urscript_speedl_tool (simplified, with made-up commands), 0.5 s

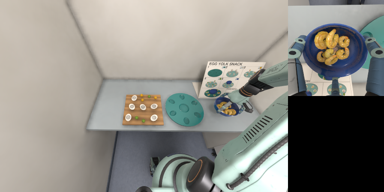R 544 562 316, -1 100 0, -85 -1 52, 133, tips 0 -80 147, 64 33 147, -63 33 147. Base. Head 0 54. Camera 642, 0 81 58, 100 0 0

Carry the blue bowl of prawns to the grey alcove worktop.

speedl(in_tool([-0.024, -0.051, 0.151, -0.01, -0.01, 0.05]), a=5)
rq_move(43)
set_thumb([0.000, 0.000, 0.000])
set_index([0.000, 0.000, 0.000])
set_middle([0.000, 0.000, 0.000])
set_base([0.000, 0.000, 0.000])
set_head([0.00, 0.00])
